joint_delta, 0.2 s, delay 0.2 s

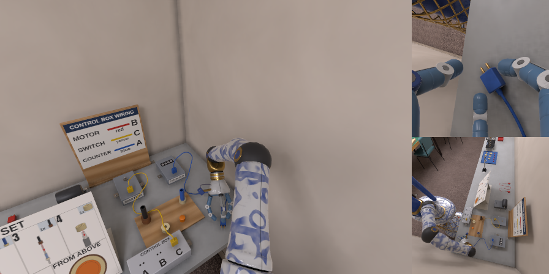R joints 48 62 28 78 -24 91 11, 379 -216 823, -63 29 -73, 66 -31 -69, 45, tips 0 -30 146, 27 15 146, -26 15 147. Torso joints 504. Base. Head -33 35. Camera 14 102 1546, 69 -45 -57, -55 -83 0

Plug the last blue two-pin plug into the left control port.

R509503495499504490504499t500500500i500500500m500500500 B500500500
